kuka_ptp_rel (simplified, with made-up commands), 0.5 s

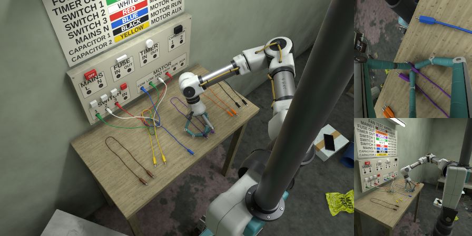R joints 108 53 -123 115 115 -81 57, 388 -259 -12, -51 3 -86, 86 -6 -51, 11, tips 0 -11 165, 11 5 167, -11 5 167. Torso joints 287. Base. Camera -17 295 1036, 44 -41 -80, -66 -75 1

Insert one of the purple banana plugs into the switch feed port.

PTP_REL {A1 1.79, A2 0.83, A3 0.84, A4 1.12, A5 1.24, A6 -1.74, A7 0.66}
GRIP(0.0)
SET_index({index_x -1.9, index_y -0.7, index_z -0.7})
SET_middle({middle_x 1.8, middle_y -0.6, middle_z -0.2})
